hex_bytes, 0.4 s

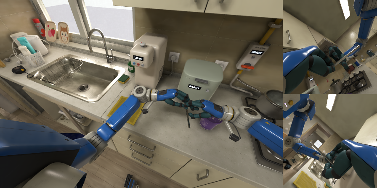R 197 414 292, -78 57 24, -55 -82 17, 18, tips 17 24 107, 17 70 108, 6 43 71. L 206 409 325, 86 43 -29, -42 90 8, 0, tips 15 -39 123, 19 -51 124, 6 -53 124. Base. Head 17 46. Camera 1592, 0 72 69, 100 0 0

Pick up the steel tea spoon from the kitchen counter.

7F87F77DD800800800AC37E87828267EC880828800800800800800800800800800FFF800800800800800800800800800800800800800800
